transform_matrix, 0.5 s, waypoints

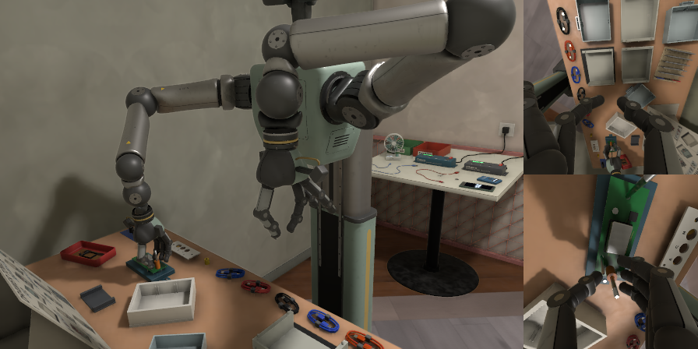R 468 -232 56, -12 -6 -99, -90 -42 13, 26, tips 0 -21 145, 23 18 146, 0 22 147, -23 19 146. L 415 324 345, 1 1 -100, 100 0 1, 18, tips 0 18 145, 23 -103 129, 0 -17 147, -23 -103 129. Base. Camera 814 805 645, -57 -76 -30, -79 61 -5
right matrix: 0.423 -0.898 -0.120 0.468 -0.906 -0.419 -0.058 -0.232 0.001 0.134 -0.991 0.056; gripper: 0.026; thumb: 0.000 -0.021 0.145; index: 0.023 0.018 0.146; middle: 0.000 0.022 0.147; ring: -0.023 0.019 0.146
left matrix: -0.002 1.000 0.012 0.415 1.000 0.002 0.006 0.324 0.005 0.012 -1.000 0.345; gripper: 0.018; thumb: 0.000 0.018 0.145; index: 0.023 -0.103 0.129; middle: 0.000 -0.017 0.147; ring: -0.023 -0.103 0.129
base: 0.000 0.000 0.000

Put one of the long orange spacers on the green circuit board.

right matrix: 0.423 -0.900 -0.107 0.468 -0.906 -0.420 -0.049 -0.231 0.000 0.118 -0.993 0.069; gripper: 0.030; thumb: 0.000 -0.024 0.145; index: 0.023 0.023 0.146; middle: 0.000 0.023 0.147; ring: -0.023 0.022 0.146
left matrix: -0.002 1.000 0.011 0.415 1.000 0.002 0.005 0.323 0.005 0.011 -1.000 0.345; thumb: 0.000 0.019 0.144; index: 0.023 -0.102 0.128; middle: 0.000 -0.018 0.146; ring: -0.023 -0.102 0.128
